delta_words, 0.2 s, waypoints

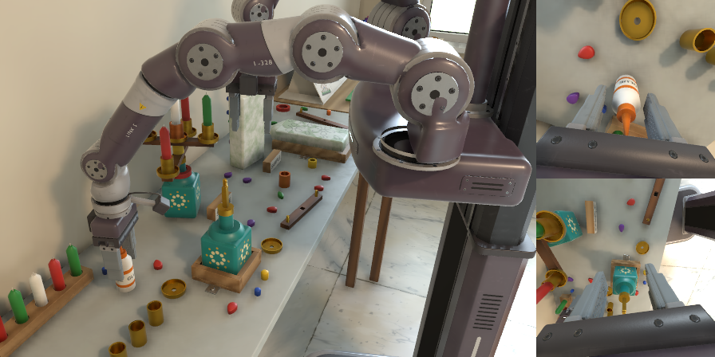R -27 383 910, 0 100 0, 99 0 -13, 55. L -271 599 728, 0 100 0, -12 0 -99, 55. Base. Camera 659, 1 49 87, 100 -2 0

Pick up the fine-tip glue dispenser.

R right 0 tipaway 0 L down 6 tipaway 0 B500500500
